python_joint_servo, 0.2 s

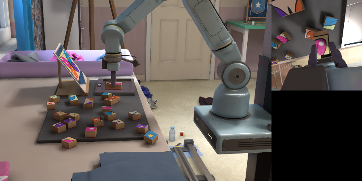R joints 7 27 9 105 -20 57 -4, 543 -8 94, 0 0 -100, -13 -99 0, 31. Torso joints 375. Camera 625 1346 482, -12 -95 -30, -99 12 1
arm.servo_j([0.129, 0.466, 0.151, 1.833, -0.354, 0.993, -0.067])
arm.gripper.move(0.031)
torso.move(0.375)

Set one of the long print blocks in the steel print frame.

arm.servo_j([0.260, 0.477, 0.237, 1.821, -0.410, 1.001, -0.476])
arm.gripper.move(0.026)
